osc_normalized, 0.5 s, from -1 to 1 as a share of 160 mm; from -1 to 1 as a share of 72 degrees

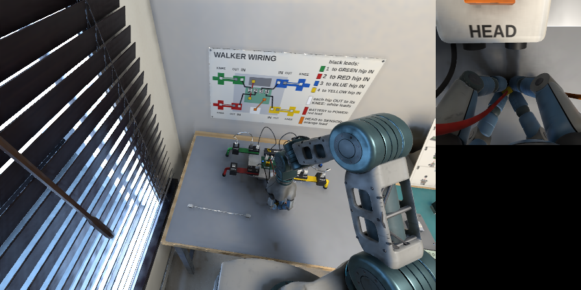R 432 11 22, -8 -7 -99, -67 -74 11, 11, tips 0 -16 158, 15 0 160, 0 14 158, -15 0 159. Base. Camera 17 178 804, 65 13 -75, 19 -98 0

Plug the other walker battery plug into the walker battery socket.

[0.000, -0.001, 0.028, 0.007, 0.001, 0.067, 1.00, 0.000, 0.099, -0.055, -0.151, 0.000, -0.100, 0.000, -0.142, -0.096, 0.146, 0.000, -0.096, 0.000, 0.000, 0.000]
